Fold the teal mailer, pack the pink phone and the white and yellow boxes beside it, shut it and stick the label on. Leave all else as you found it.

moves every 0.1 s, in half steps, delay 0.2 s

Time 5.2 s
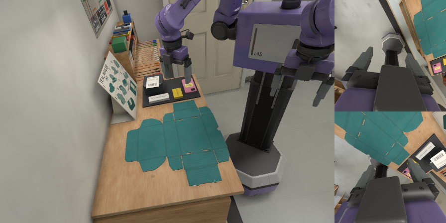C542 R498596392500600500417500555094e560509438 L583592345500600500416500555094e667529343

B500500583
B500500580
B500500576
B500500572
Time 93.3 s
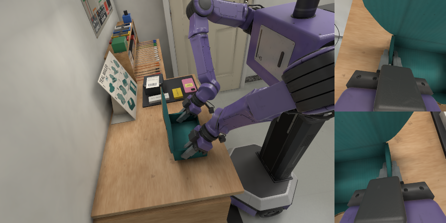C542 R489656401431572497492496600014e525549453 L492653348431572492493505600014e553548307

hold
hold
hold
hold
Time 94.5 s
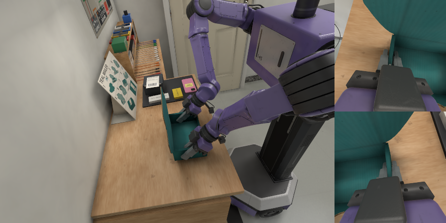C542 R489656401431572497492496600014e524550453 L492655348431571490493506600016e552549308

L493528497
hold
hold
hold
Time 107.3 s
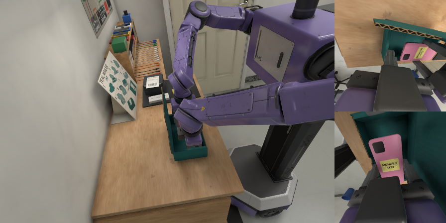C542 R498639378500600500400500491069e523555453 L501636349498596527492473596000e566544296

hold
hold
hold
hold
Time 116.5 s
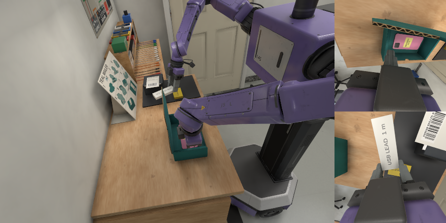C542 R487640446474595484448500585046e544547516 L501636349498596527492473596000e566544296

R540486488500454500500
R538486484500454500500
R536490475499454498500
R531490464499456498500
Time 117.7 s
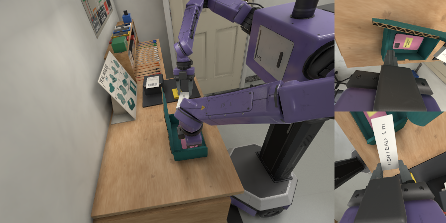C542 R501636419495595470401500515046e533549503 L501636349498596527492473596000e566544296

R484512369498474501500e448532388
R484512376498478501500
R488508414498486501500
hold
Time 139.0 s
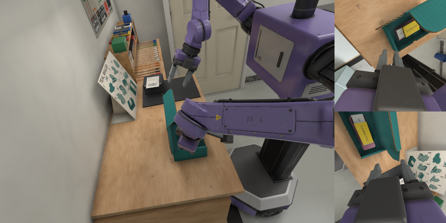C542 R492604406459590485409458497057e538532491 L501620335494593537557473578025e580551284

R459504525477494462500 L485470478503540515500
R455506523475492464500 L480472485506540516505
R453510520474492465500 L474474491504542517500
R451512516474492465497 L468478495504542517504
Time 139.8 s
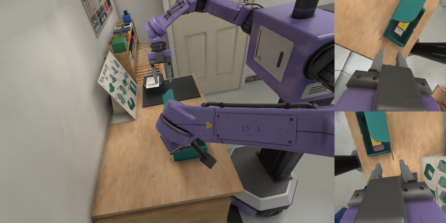C542 R477609412504590457400502493051e529553500 L492610331498590544592485536043e574553286

L460502515503538515500
R502500499 L467524527502532513503
L477532527501522509500
L488522518
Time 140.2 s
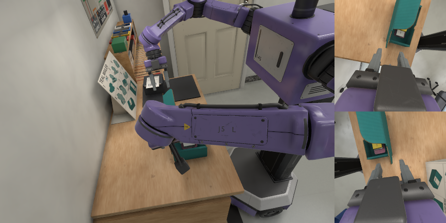C542 R476613411508588454400505492051e527556498 L484610333501589546599493513050e566555290

hold
L502502499501500502500
hold
hold
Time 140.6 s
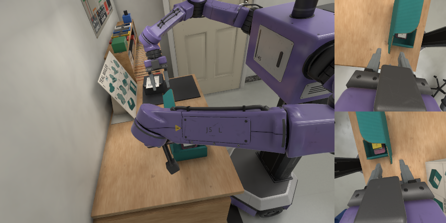C542 R476613411508588454400505492051e527556498 L482613335501588547600495508050e564556291

hold
hold
hold
L500500500
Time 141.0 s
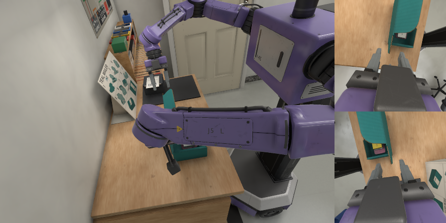C542 R476613411508588454400505492051e527556498 L483613335501588547600495508050e564556291

R504498502
hold
hold
hold
hold
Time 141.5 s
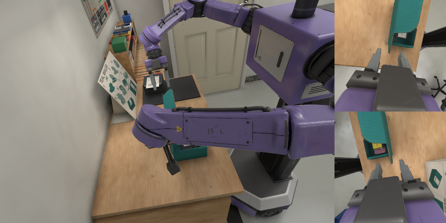C542 R476613411508588454400505492051e527556499 L483613335500588547600495508050e564556291

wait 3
R504520488499500503500 L505520511499498503500
R507542474500498507489e492516491 L506540520499498506490
R508556468e488522486 L506554527
R504548471e488522486 L501550523
R503532483 L500534517501500502500
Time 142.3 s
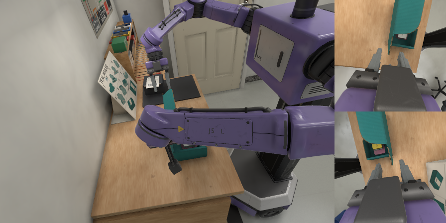C542 R477617408506588454400503492040e526558497 L483617338498588547600497509040e564558290

hold
hold
R500498500500500500460 L503498501500500500460
R500500500
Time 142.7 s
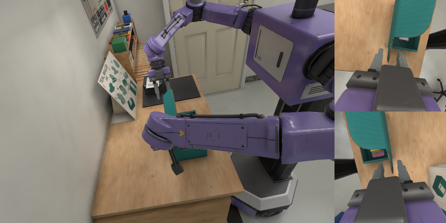C542 R477623405506588454400502491040e525560496 L483623340498588547600498509040e564559291

hold
hold
R502500499500502500500 L500500500500496500500
R507500500499516503500 L506500501499484503500
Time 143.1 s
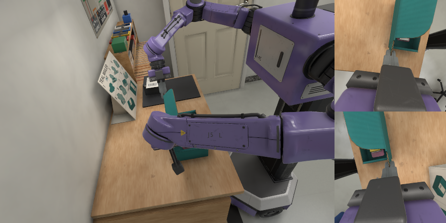C542 R477622405506588454400502491002e525560496 L483623340498588547600498509002e564559290

R512500499499530503500 L511500502499470503500
R516500499501540504500 L514500503499460503500
R516500499499544503500 L515500504499456503500
R515500497499544503500 L515500504499456503500e537494480
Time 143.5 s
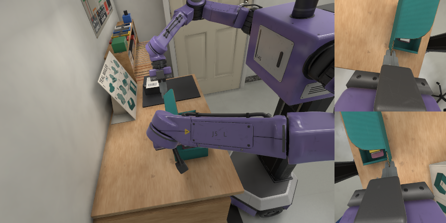C542 R479622405499588453400501503002e527556498 L485623340491588546598500521002e569558288

R515502497499544503500 L516500506501456502500
R515502497499544503500 L514500507501456502500
R515502497499544503500e516450484 L514500507501456502500
R516502494499544503500e515448476 L513500508501456502500
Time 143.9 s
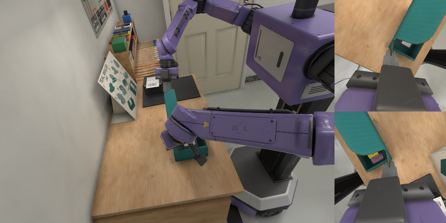C542 R481623405484588455405498530002e531548499 L487623341476588541588502547002e576556284

R516502494499544503500 L513502508501456502500
R514502493499544503500 L514502510501456502500
R514502493499544503500 L514502510501456502500
R513502491499544503500 L512502511502456503500
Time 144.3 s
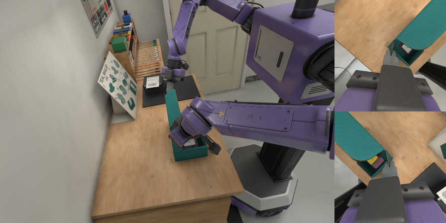C542 R484623404470587460417497556002e534538493 L489623343463587534572504569002e580553283

R513502491498544501500e521450435 L511502512502456503500e502470513
R512502492498544501500e519458434 L511502512504456502500e497470517
R510502491498544501500e519466434 L509502513504456502500e491470518
R510502491497544502500e519468432 L509502513504456502500
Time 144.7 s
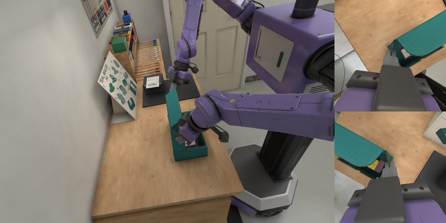C542 R486623402458585469435496576002e538528482 L491623344453585523550504587002e580547286

R509504489497544502500e519474432 L508502512502456503500
R509502489497544502500e519478432 L506502513504456502500
R509502489497544502500e517484433 L506502513505456504500
R509502489497544502500e519488434 L505502514505456504500
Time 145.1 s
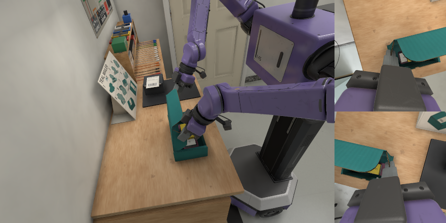C542 R488623401449584480459497591002e541523469 L493623347447584510524504597002e578541290

R507502488495544503500e519492434 L505502514505456504500
R505502487495544503500e518496437 L502502513505456504500
R504502488495544503500 L502502513505456504500
R504502488495544503500 L502502513505458504500
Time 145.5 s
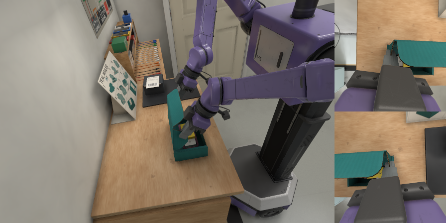C542 R489624398444583492486499599002e545521458 L494624349443582497496501600002e572536297

R502502489495540503500 L501502512507460503500
R502502492495528503500 L501502509505472504500
L501502504503486501500
hold
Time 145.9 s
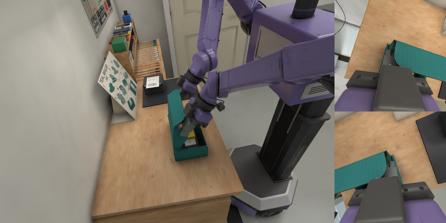C542 R490624396442581505512503599002e548521448 L494624351444581485471498596002e567531306

hold
hold
hold
R500500500500500500514 L500500500502500499514
hold
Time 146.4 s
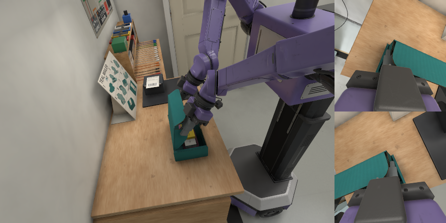C542 R490624396442581506515504599002e548521447 L494624352443581483467497595002e566531306

R500500500
hold
R503496501 L501496502
R513474501502492496500 L514474503499508496500e520496484
R525452505501486490500 L526452499502514492500e545494467
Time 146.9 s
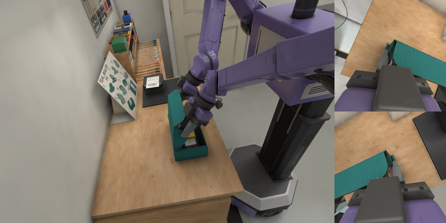C542 R490624396442581506515503599016e548521447 L494624351444581483467497594016e567531306

R521448524488486486500 L528450481514512488500e568514433
R513462544473492482500 L520462462530508487500
R499476552464496479500e478506643 L506476452539504486500
R489484541462496475506e472526644 L495482457542506484506
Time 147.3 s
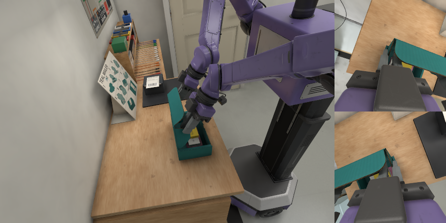C542 R493617398446584500509506599016e548517462 L498617350447584491473494596016e577534296

R483486528463492474500e468544635 L489486469541508482500
R480488521464490476510e470560624 L485486478541510482510
R482486512464490476500 L484486487538510482500
R481486508464488476511 L483486490538512482511
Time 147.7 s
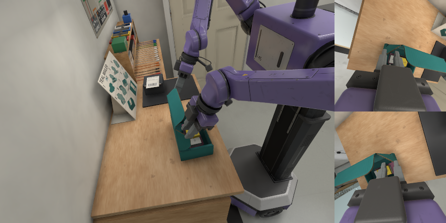C542 R491613405460589477508528596032e543524486 L497614343456589515475472593032e586545284

R481488503464488476500 L481488493539514483500
R479492502464486476512 L481492496539514483512
R482496498464486476500 L481494501539514483500
R482498495464486476513 L483496504539514483513
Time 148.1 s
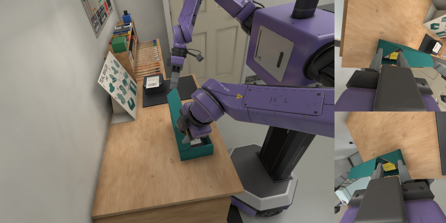C542 R488611407476586456507547588055e539538502 L494611341468586540478453585055e585552281

R486502490464486476500 L486502507539514483500
R489508483464486476515 L488508515539514483515
R494516470464488476500 L490518528538512482500
R498524458467490476511 L490524543537510483511
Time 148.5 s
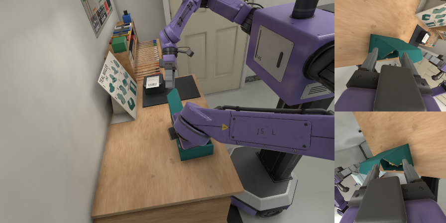C542 R485611405493577436508564576081e535553509 L491611342481576562479436574081e579557282

R505526446477494484500 L494528555525506488500
R512526439e472532469 L498526562
R519526439497498502500e477512465 L508526562502500503500e484508506
R526528446500500507500e483504471 L516528557498500508500e496508501
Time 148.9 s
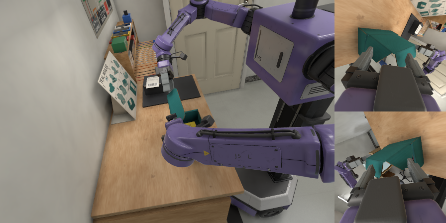C542 R485615398506564424513575564094e529562505 L489615349492564576476424561094e572560285

R533530463502500513500e493490483 L526532543495500513500e513510491
R540530480503500519500 L533530528494500516500
R545530491505500518500 L542530520492500517500
R547530495505500514500 L546532515493500512500
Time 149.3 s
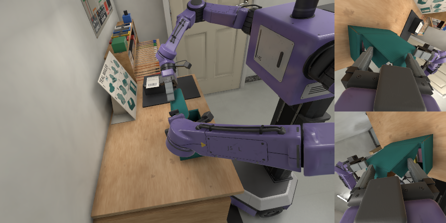C542 R489620389503565424509575565094e528561502 L492620358489565575480425563094e573561284

R543534500504500507500 L546536510494500506500
R542538501507498503500 L543540507494502502500
R538546506507490500500 L539548500493510497500
R532546512506482498500 L533548495493518497500
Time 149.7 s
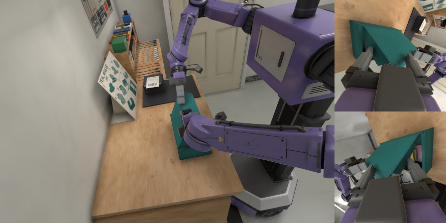C542 R498624389497567426502574567094e529556502 L501624360484567573486426565094e580563281

R521534513506484498500 L522536493495516496500
L511518495
hold
hold
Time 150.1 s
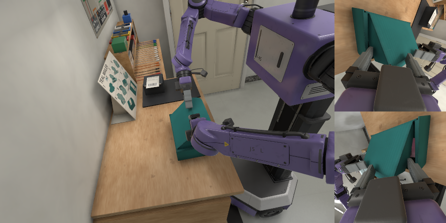C542 R504631391504569428497572569094e528559502 L506631359491569572491427568094e580564280

hold
hold
hold
hold
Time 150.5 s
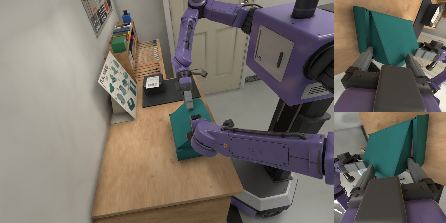C542 R504631391504570428497572570094e528559502 L507631359491569572491428569094e580564280

hold
R509500503500486500500 L515504504
R519500507497472499500 L527510508
R524500510497462499500 L527516508
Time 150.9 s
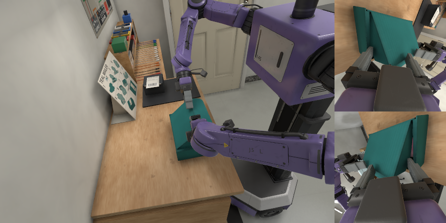C542 R504631391505570429495571570094e528559502 L507632359491569572491428569094e580564280

R525500512497460499500e496548508 L515518504
R528500513497460499500 L504520502
R527502511499460498500 L500518500
R525502512499460498500
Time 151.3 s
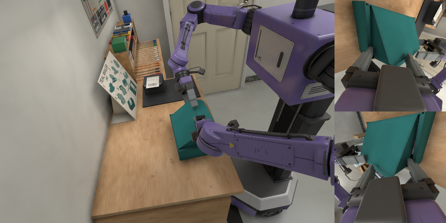C542 R509631393522569431479572566094e528567504 L511634360491569572491428569094e582565279

R524502510499460498500
R524502510499462498500
R524504508499464498500
R517510503501476502500
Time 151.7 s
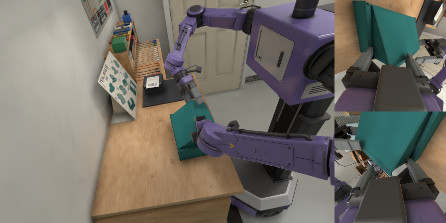C542 R513631396539568438464573558094e526571502 L511634360491569571491428569093e581565279

R506520498505490504500 L497512499500502500500
R501524494509504506500
R499522491513508508500e496492491
R498514494512508507500e497492492
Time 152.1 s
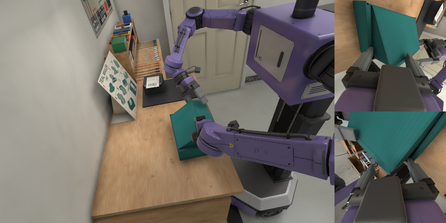C542 R516634396543571444457571556094e525571500 L511634360491570571492428569093e581565280

R498512497507504503500e499500498
Re500500500
hold
hold
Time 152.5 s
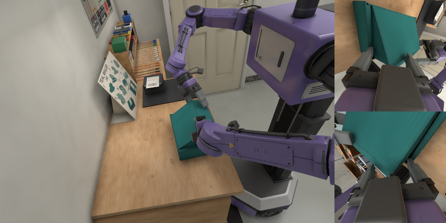C542 R516635395538575446456566561093e525569499 L511634360491570571492428569093e581564280

hold
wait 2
R497512495507506503500
R497516492514510507500
R498520489519512511500
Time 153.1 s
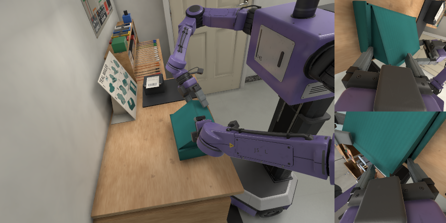C542 R516635395537576447456564563093e525569499 L511634360491570571492428569093e581565280

R498520489521514513500
R494522487522520512500
R493522486525526512500
R488524486527530511500
